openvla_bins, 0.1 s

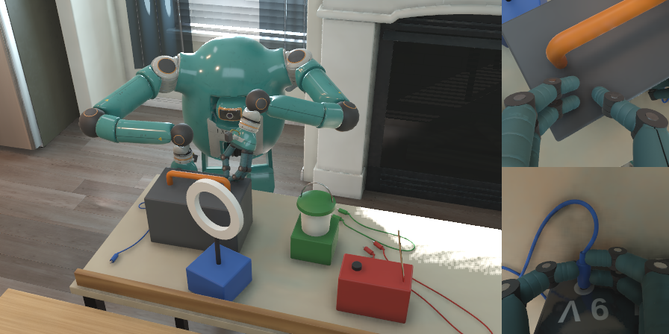R -213 104 1947, 0 86 50, 94 17 -29, 5, tips 0 -14 128, 12 7 131, -12 10 131. L -60 25 1771, -35 92 19, -68 -38 62, 13, tips 0 16 145, 12 -14 146, -12 -13 146. Base. Camera 2019, -3 -83 -56

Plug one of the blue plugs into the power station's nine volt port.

128 128 128 128 128 128 0 128 128 128 128 128 128 128 128 128 128 128 128 128 128 128 31 128 128 128 128 128 128 128 128 128 128 128 128
